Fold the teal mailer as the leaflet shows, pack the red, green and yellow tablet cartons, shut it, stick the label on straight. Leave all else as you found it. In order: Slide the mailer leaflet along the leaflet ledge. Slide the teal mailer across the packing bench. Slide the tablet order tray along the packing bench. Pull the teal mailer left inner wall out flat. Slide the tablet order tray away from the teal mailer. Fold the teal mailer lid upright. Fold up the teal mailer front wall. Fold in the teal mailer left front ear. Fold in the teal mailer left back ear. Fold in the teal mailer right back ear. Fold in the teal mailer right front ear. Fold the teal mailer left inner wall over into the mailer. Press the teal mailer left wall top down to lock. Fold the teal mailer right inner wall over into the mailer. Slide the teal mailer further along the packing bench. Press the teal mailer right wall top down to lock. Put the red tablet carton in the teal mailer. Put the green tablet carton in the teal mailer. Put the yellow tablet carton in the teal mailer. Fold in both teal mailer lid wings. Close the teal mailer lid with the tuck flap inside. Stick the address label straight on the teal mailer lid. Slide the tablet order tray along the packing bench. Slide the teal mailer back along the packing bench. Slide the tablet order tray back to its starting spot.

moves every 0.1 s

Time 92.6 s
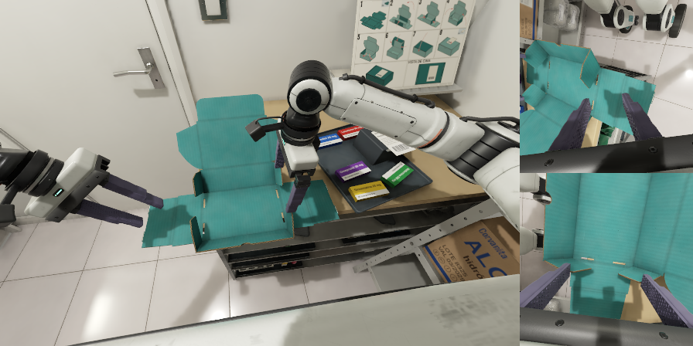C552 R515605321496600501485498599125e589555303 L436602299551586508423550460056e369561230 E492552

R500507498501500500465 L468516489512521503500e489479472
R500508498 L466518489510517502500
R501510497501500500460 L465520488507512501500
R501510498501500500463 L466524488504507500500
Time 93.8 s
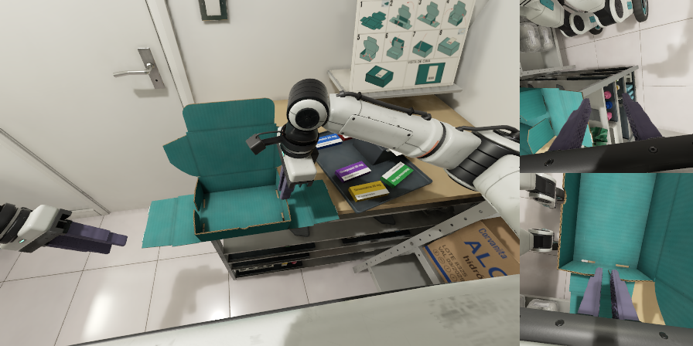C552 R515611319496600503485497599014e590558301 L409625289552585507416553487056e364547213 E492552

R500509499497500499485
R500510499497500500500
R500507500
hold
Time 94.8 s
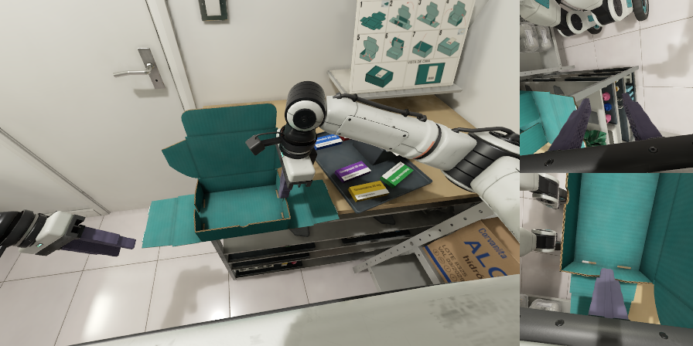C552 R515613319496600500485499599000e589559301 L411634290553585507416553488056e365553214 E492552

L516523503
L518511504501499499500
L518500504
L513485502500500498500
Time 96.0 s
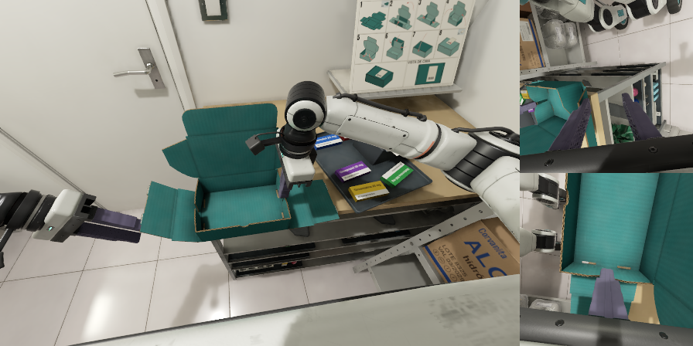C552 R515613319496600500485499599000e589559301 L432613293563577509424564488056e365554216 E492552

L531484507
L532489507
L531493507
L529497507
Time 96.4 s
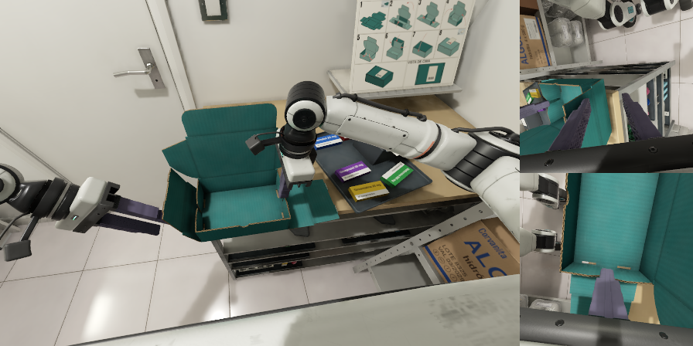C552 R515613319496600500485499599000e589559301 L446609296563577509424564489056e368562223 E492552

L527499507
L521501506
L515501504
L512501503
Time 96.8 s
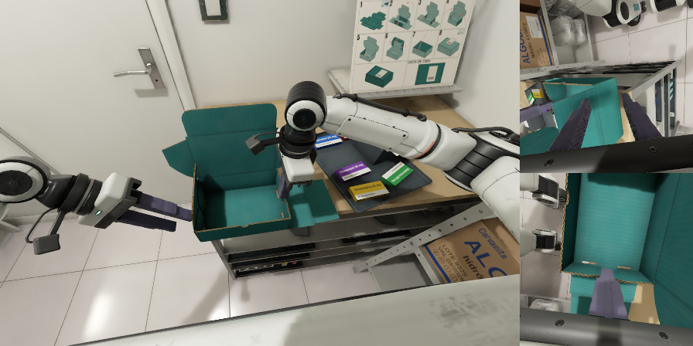C552 R515613319496600500485499599000e589559301 L454609298563577509424564488055e371568229 E492552

L511502503
L510503503500500502500
L510505503500500504500
L509507502499500505500
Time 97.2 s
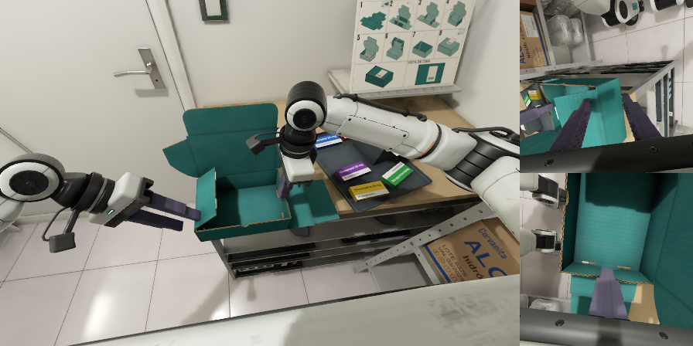C552 R515612319496600500485499599000e589559301 L458610299560579509421561488055e373570232 E492552

L508509502499500506500
L507512502499500507500
L506515502498500507500
L504516501498500510500
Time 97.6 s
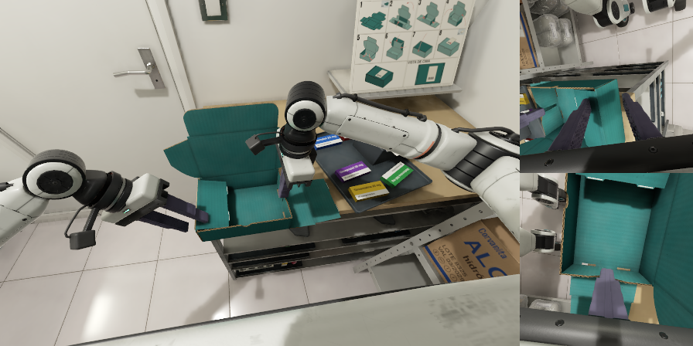C552 R515613319496600500485499599000e589559301 L461614299552585508416553487056e377573238 E492552

L501515500498500514500
L498515499497500517500
L496514499496500519469
L494513500496500523500
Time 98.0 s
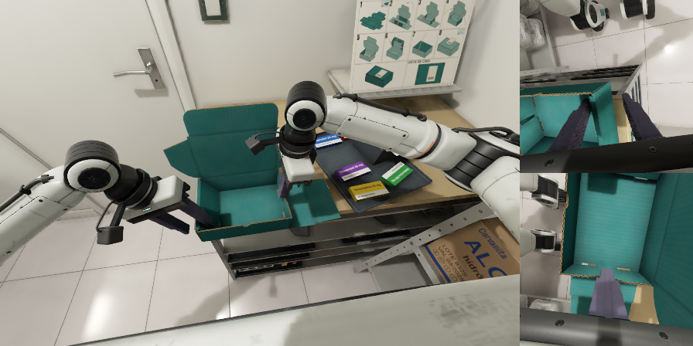C552 R515613319496600500485499599000e589559301 L460619299530595504406530486056e383575249 E492552

L494513500496500526500
L497509500497500523500e527493540
L497506500497499519460e520488533
L498504501498500510473e512492519
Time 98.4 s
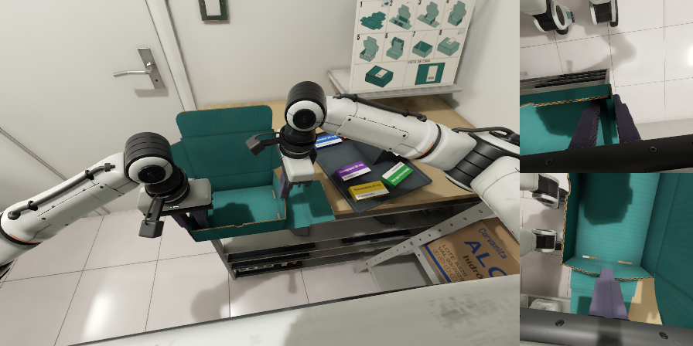C552 R515613319496600500485499599000e589559301 L460621299501600500401501485024e394573265 E492552

L500504501499500504500e505497507
L499507501499500503500e502498504
L499510501499500504500e504496506
L498512501498499508500e509493513
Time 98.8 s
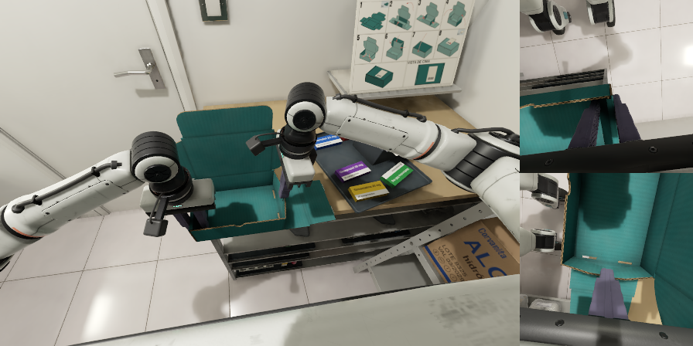C552 R515613319496600500485499599000e589559301 L460621299499600500401499485024e394571268 E492552

L497514500498499513500e515491519
L497514500498500512500
hold
hold
hold
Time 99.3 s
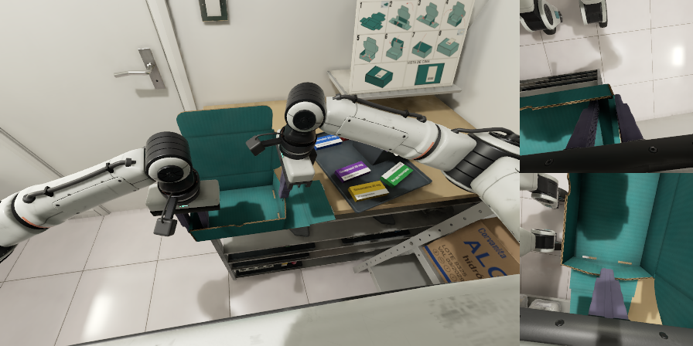C552 R515613319496600501485499599000e589559302 L460621299492600500401493485027e396568272 E492552

hold
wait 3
L498509500499499502500e500499501
L498505500499499498500e493494498
L499501500499500497500e492493497
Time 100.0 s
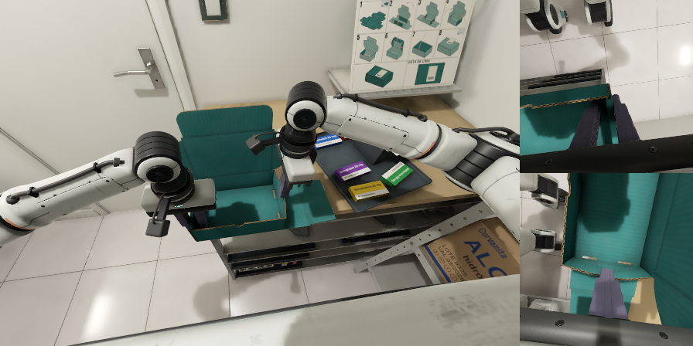C552 R515612319496600501485499599000e589559301 L460621299499600501401499485020e393566270 E492552

L499498500499500499500e494493499
L500499500499500501500e499495502
hold
hold
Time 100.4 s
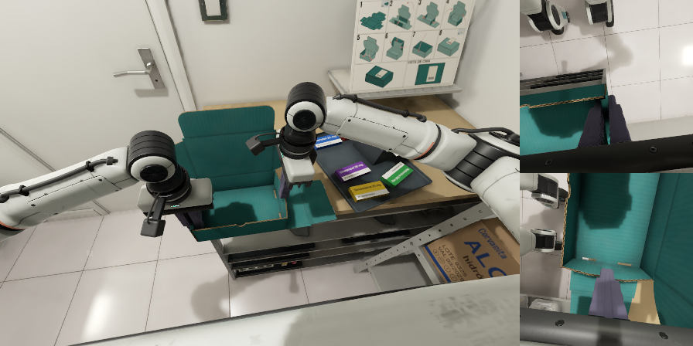C552 R515613319496600500485499599000e589559301 L459620299499600500401499485008e391564269 E492552

hold
hold
L499504500
L498507500499500502500
L497508500498500507500
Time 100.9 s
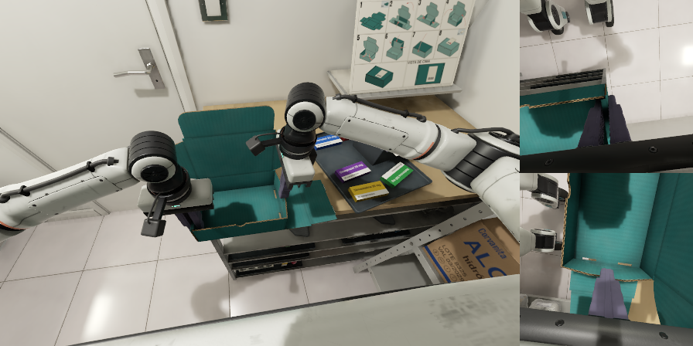C552 R515613319496600500485499599000e589559301 L459621299499600500401499485008e392564270 E492552

L496510500498500511500e516497516
L496511500498500511500e515496515
hold
hold
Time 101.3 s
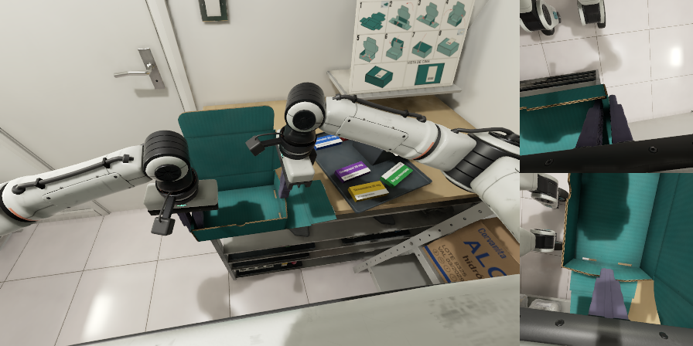C552 R515613319496600500485499599000e589559301 L458621299491600499401491486012e394562273 E492552

hold
L498510500499500504520
hold
hold
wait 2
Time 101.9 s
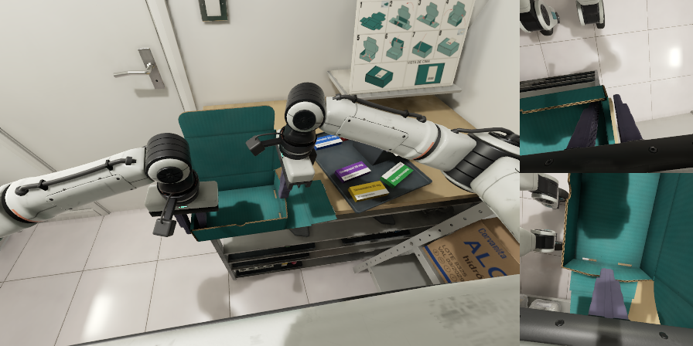C552 R515613319496600500485499599000e589559301 L458623299490599498402490486032e395563273 E492552

hold
L499497500
L499486500500500497500e492485501
L500472501501500493500e484477498
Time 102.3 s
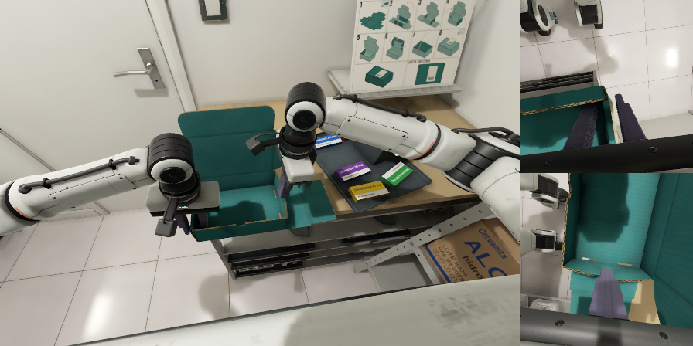C552 R515613319496600500485499599000e589559301 L458620299490599499402490486032e394560274 E492552

L500461506501500492500e486477498
L500460512500500493468e491480500
L499474519500500496500
L499490521
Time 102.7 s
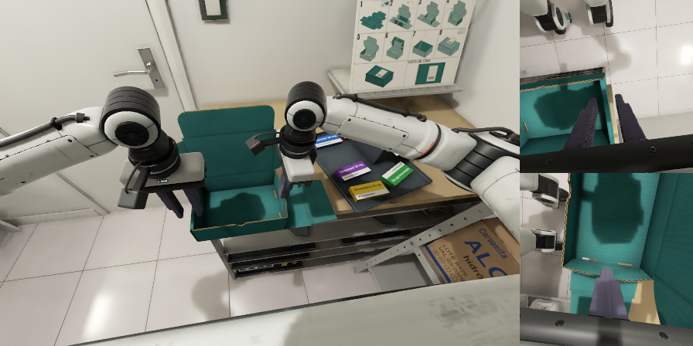C552 R515613319496600500485499599000e589559301 L458605304500600500401500485032e390552274 E492552

L500499514
hold
L500506503
L501511504
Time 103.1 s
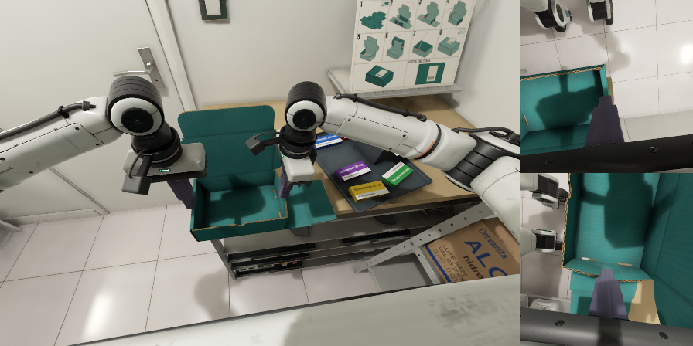C552 R515613319496600500485499599000e589559301 L458606307500600500401500485000e392552275 E492552

L501513503
L501513502
L501512501
L501516501
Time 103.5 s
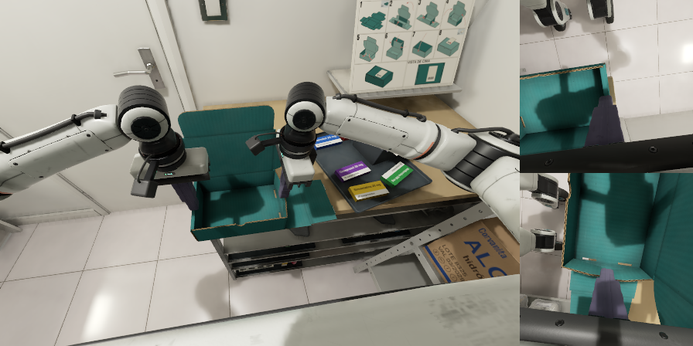C552 R515613319496600501485499599000e589559301 L458609308500600500401500486000e392553275 E492552

hold
L500516501
hold
hold
L498503502500500499536
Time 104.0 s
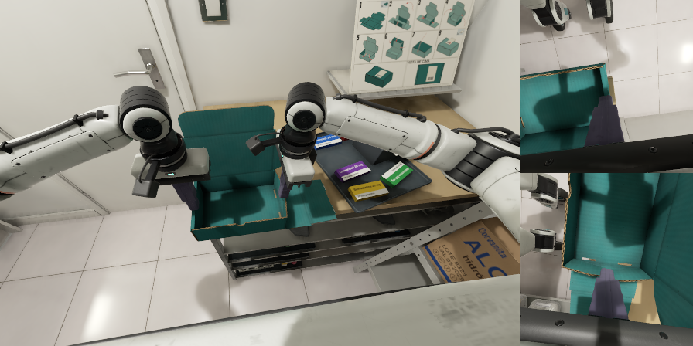C552 R515613320496600501485499599000e589559302 L458609309499600500401499486000e392553276 E492552

L497492502
L497490502
L499496501500500500500
L499510501
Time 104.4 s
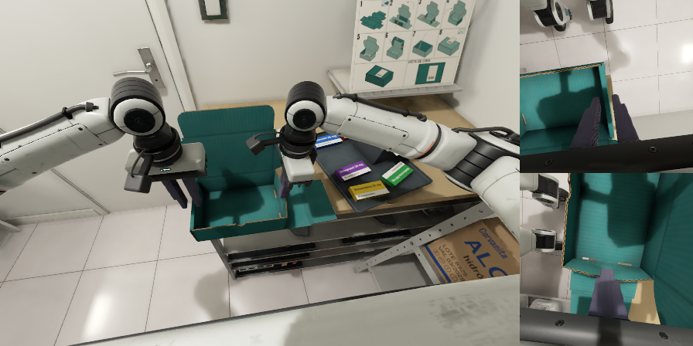C552 R515613319496600500485499599000e589559301 L457606309500600500401500486032e392552275 E492552

L499522500
L499528500
L500526501500500500464
L500516500
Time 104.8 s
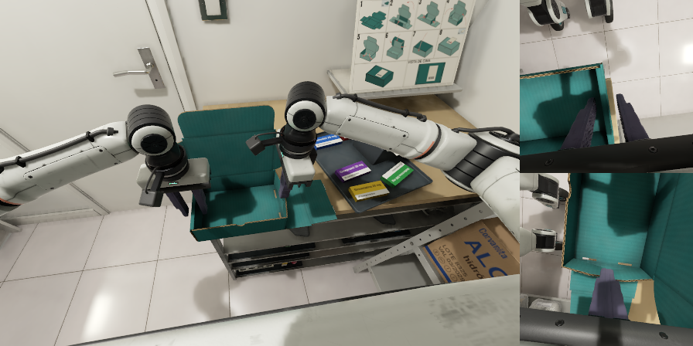C552 R515613319496600500485499599000e589559301 L457617308500600499401500486036e392557273 E492552

L500506500
hold
hold
hold
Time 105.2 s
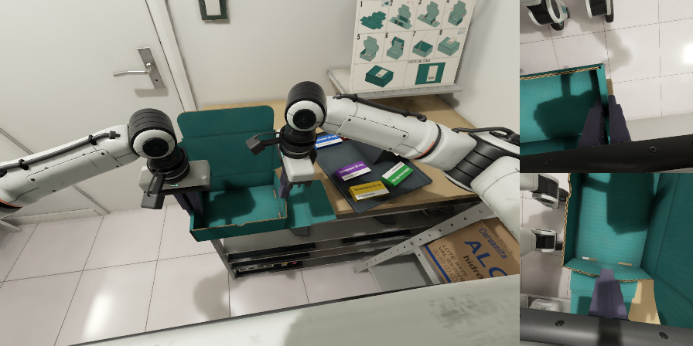C552 R515613319496600500485499599000e589559301 L457618308500600500401500486008e392558273 E492552

R499503499
R500493499
R500480498500498501500
R505473494501488506500
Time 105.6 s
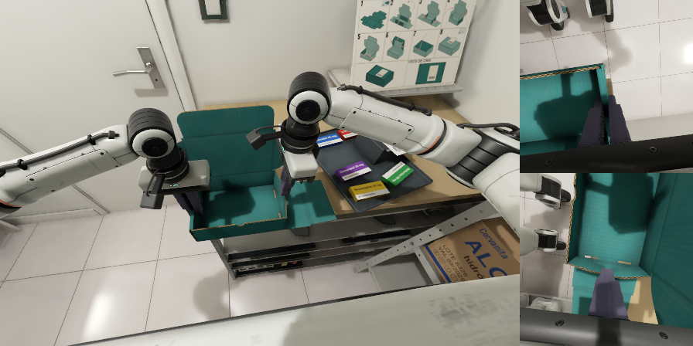C552 R515607318495600500482499598000e589557301 L457618308500600500401500486008e392557272 E492552

R512474490503478511540
R517482489504473512540e541491479
R518490490506472511540 L500500500
R520498492507472509540 L499500501500502500500
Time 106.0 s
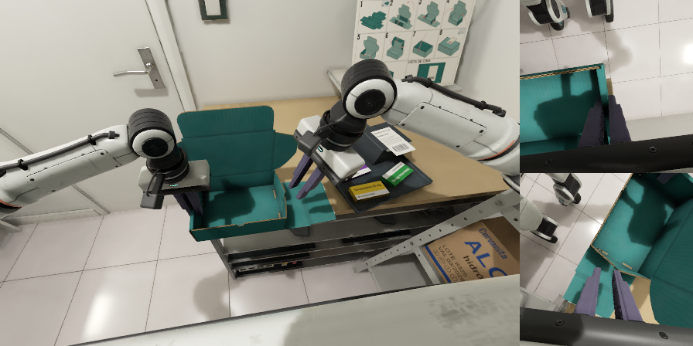C552 R523601314477597502446485583032e605554293 L457618308500600500401500486008e391557272 E492552

R522503494508472508535 L498501502500505500500
R523506495509471508500 L498500503500506500500
R524507494510471508500 L498501503500505500500
R524506494510471508500 L499503501
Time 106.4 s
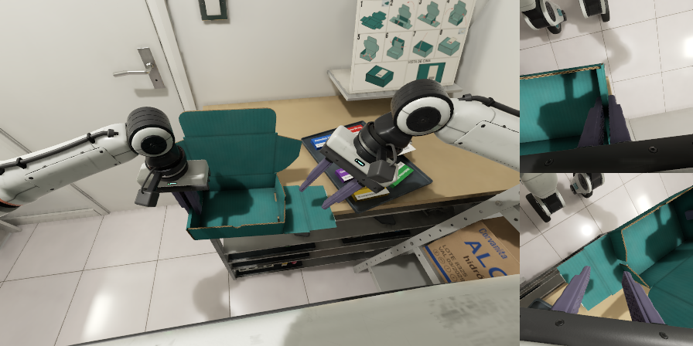C552 R533603311464593503419467549056e621552277 L456618309500600500400500493008e391557272 E492552

R523506494510472508500 L500505500
R523507494509472508500
R525508494509473508500
R529511494508478507500
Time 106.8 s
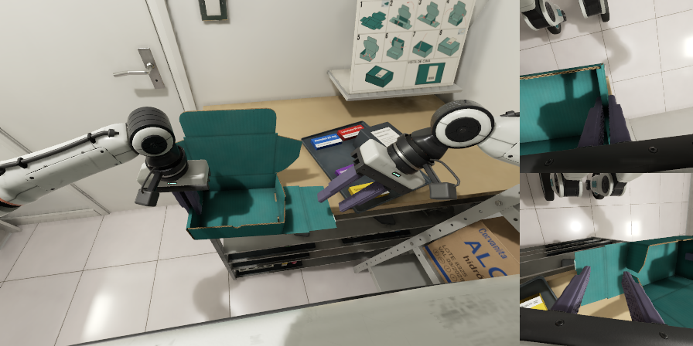C552 R544606308452588500412453509056e631545261 L456618310500600500400500493008e391557273 E492552

R533516494506483505500
R535522494504489504500
R536528494502494503500
R533536496500497502500
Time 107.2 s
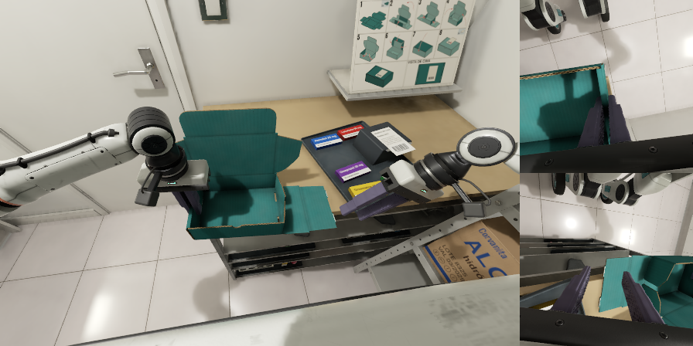C552 R559617306447585497415447495056e635536250 L456618310500600500400500493008e391557273 E492552

R527538498500499501500
R515525499
R505509499
R500501500
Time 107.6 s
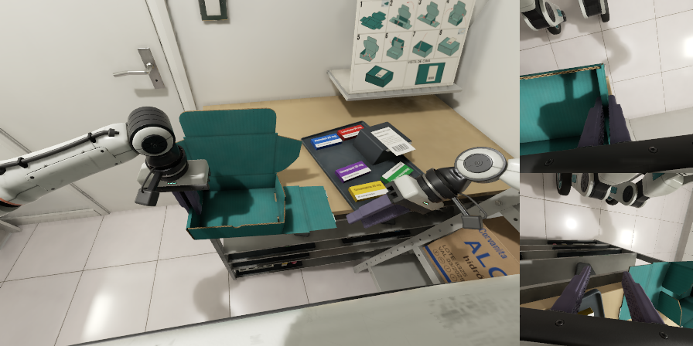C552 R565625305447584497416446494056e636536249 L456618310500600499400500493008e391557273 E492552

hold
hold
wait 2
R499499502
hold
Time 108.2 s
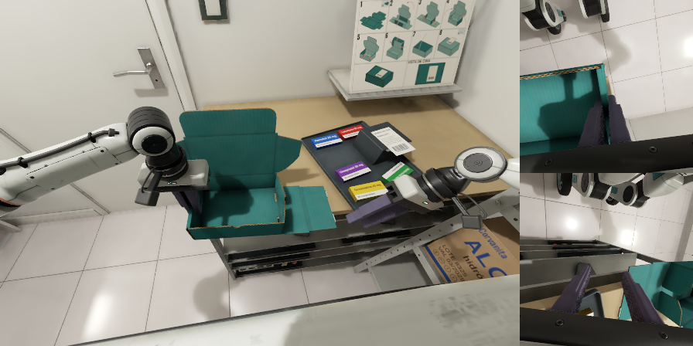C552 R565625305447585497416447494056e635536249 L456618310500600499400500493008e391557273 E492552

R500500501
hold
hold
R496517500
R490533500
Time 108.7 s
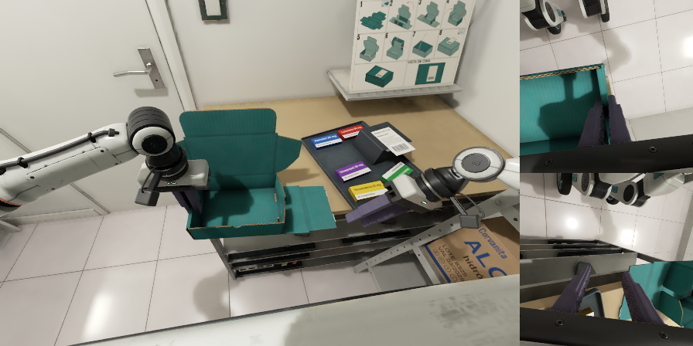C552 R564628306447585497415447494056e635538251 L456618310500600499400500493008e391557273 E492552

R485533500
R483523500
R482511499500501501500
R482500499
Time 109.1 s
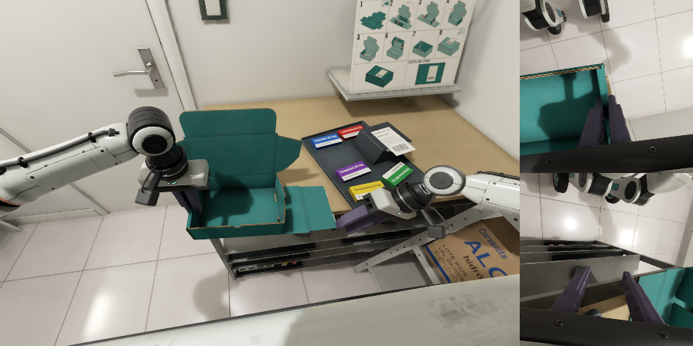C552 R557638305446584497416446495056e633546255 L456618310500600499400500493008e391557273 E492552

R486485499500500502500
R489472500500499503500
R487467500500499504500
R485468499500500504500
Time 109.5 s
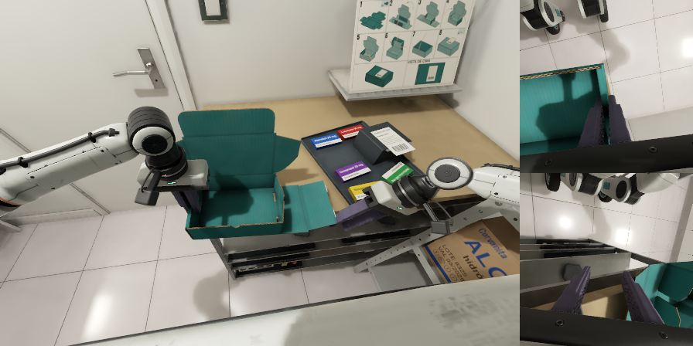C552 R552629305443582497418443494055e634543254 L456618310499600499400499493009e391557273 E492552

R484471498499500505500
R483474499499500505500
R479476501500500505500
R475477501500500504500
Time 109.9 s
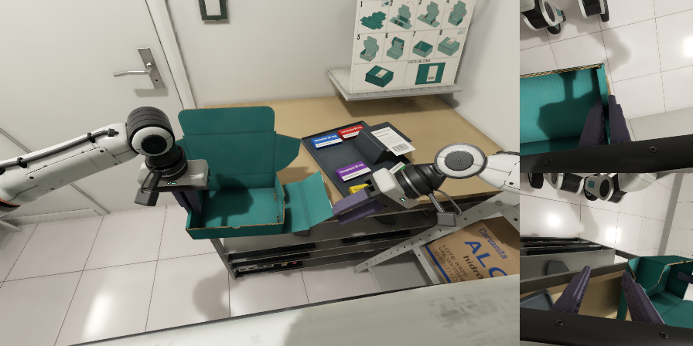C552 R545617305438578496422437495055e634541253 L456618310500600500400500493008e391557273 E492552

R471480501
R468484500500500501500e494509516
R467489500e492511519
R469493501e489517520
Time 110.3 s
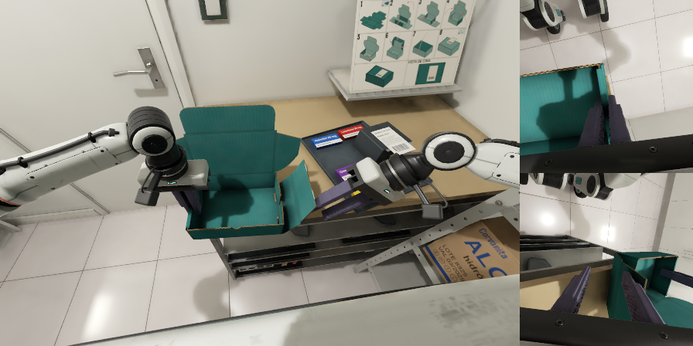C552 R532609305436577496423436495056e632545260 L456618310500600500400500493008e391557273 E492552

R471497501e489517519
R473499501
R478500501
R484501501
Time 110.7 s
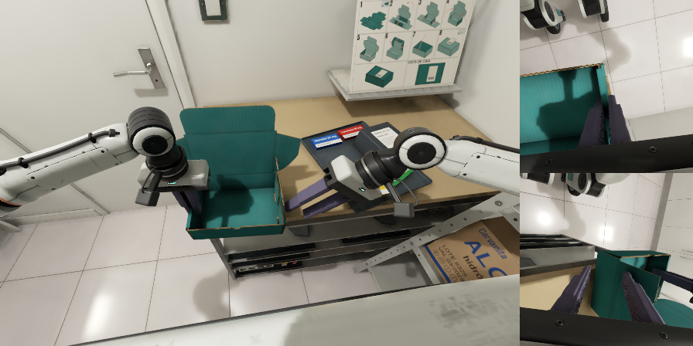C552 R520609305436577496423436495056e627552268 L456618310500600500400500493008e391557273 E492552

R488501501
R489501501
R489503500500500499500
R490504500500500497500
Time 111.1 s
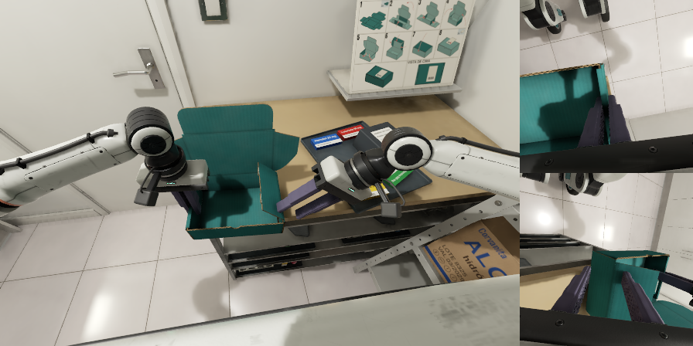C552 R516610305437577496423437495055e624555271 L456618310500600500400500493008e391557272 E492552

R490506500500500495500
R491509500500500493500
R493513500500500493500
R496515500501500492500
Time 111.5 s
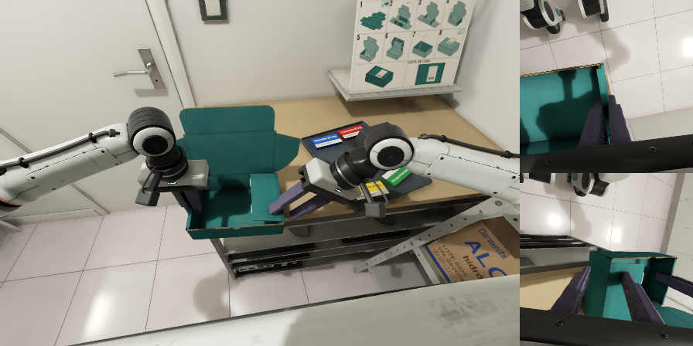C552 R512612305443582496418443495056e619558277 L456618310500600500400500493008e391557273 E492552

R498515500501500490500
R500513500500500487500
R502512500500500483500
R503512500501500480470
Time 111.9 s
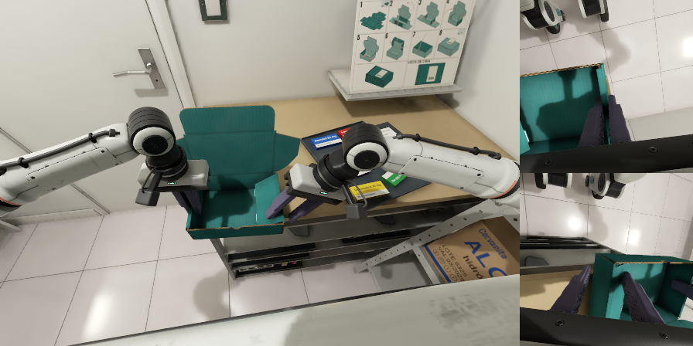C552 R512617305459591497409459494056e611561285 L456618310500600500400500493008e391557273 E492552

R505513500501500476500
R506513500501500474500
R504510501501500477500
R503507501501500482472
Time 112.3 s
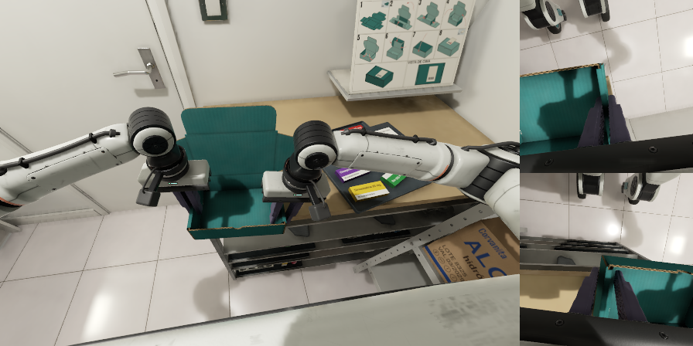C552 R512621305491600499401491493028e593562298 L457618310500600500400500493008e392557273 E492552

R503505501501500489500
hold
hold
R504501500e499496502
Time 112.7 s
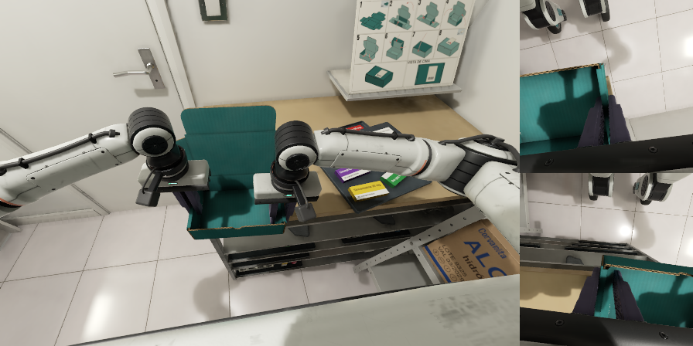C552 R512621305498600500400498493022e587562301 L456618310500600500400500493008e391557273 E492552

R504498500
R503498500
hold
hold
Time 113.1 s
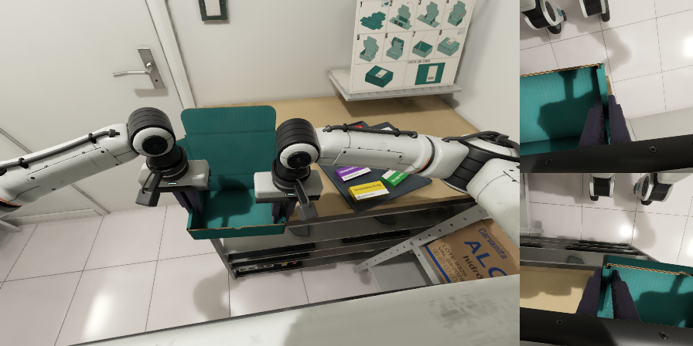C552 R512619305499600501400499493016e588560301 L456618310500600500400500493008e391557273 E492552

hold
hold
R498503500
hold
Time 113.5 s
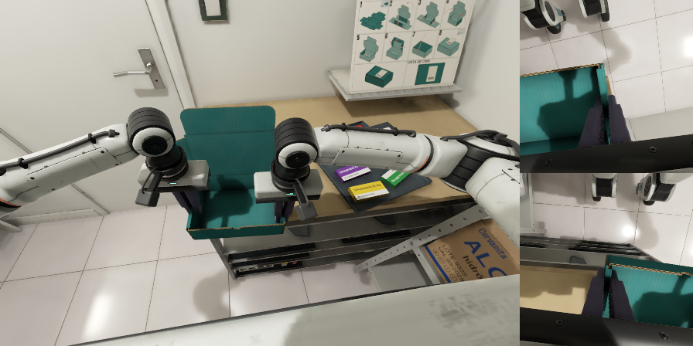C552 R513619305501600501400501493008e587560302 L456618310500600500400500493008e391557273 E492552

R498506500499500499500
R498508500499500498500
R499511500500500493500
R500513500500500489500e477496510
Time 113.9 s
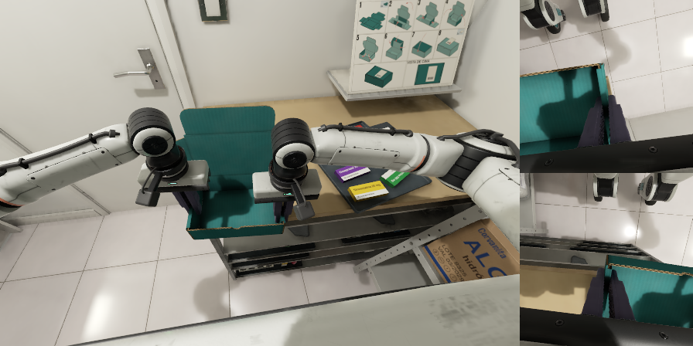C552 R513619305503600501400503493009e585560303 L456619310500600500400500493008e391557273 E492552

R500513501500500490500
hold
hold
R499513501499500497520
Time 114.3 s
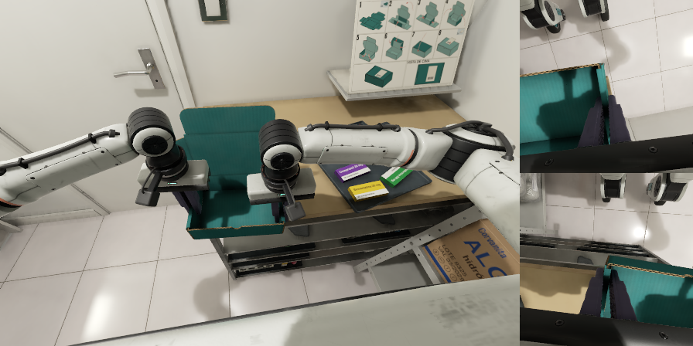C552 R513619305510600502401510493011e581558305 L456618310500600500400500493008e391557273 E492552

hold
hold
hold
R502509500
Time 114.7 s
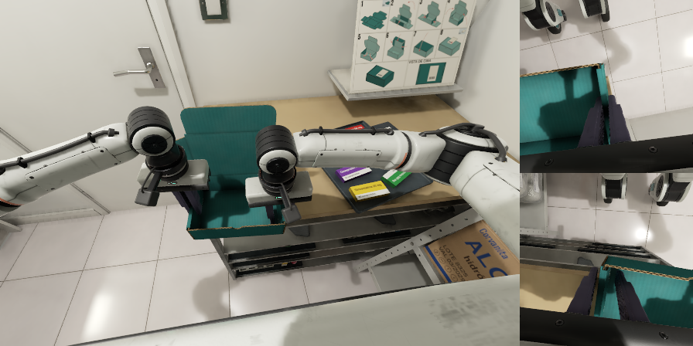C552 R513622305512599501401512493031e580559304 L456618309500600500400500493008e391557272 E492552

hold
R500497500500500501500
R500487500500500504500
R500474501499500507500
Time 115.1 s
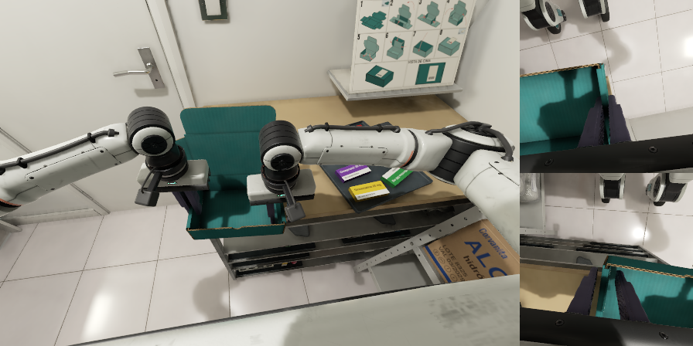C552 R513618305508600501401508493031e582558304 L456618310500600500400500493008e391557273 E492552

R499463506499500508500
R498460512499500507468
R497474516
R497491518
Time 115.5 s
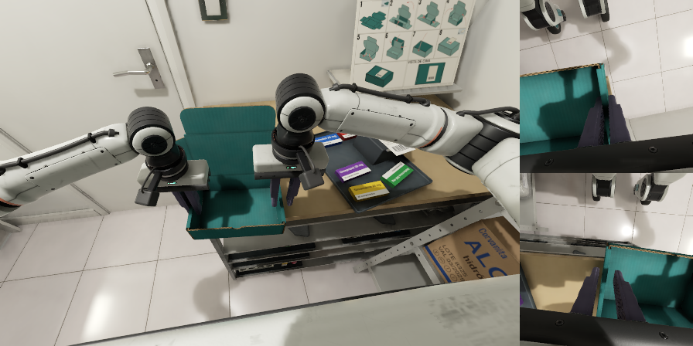C552 R512605310500600500400500493015e586552305 L456618310500600500400500493008e391557273 E492552

R498499512
R499501505
R498506503
R498511504
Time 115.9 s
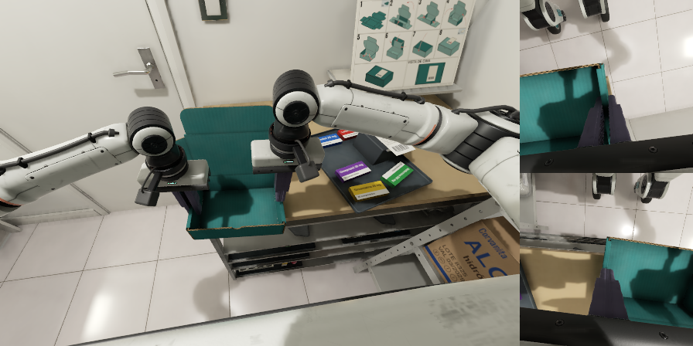C552 R511606313500600500400500493000e585552305 L456618310500600499400500493008e391557273 E492552

R498513502
R499512501
R499512500
R499515500
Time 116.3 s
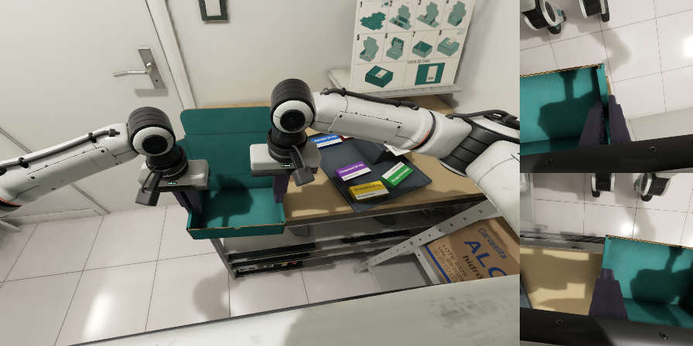C552 R511609314500600501400500493000e584553305 L456618310500600499400500493008e391557273 E492552

R500515499
hold
hold
hold
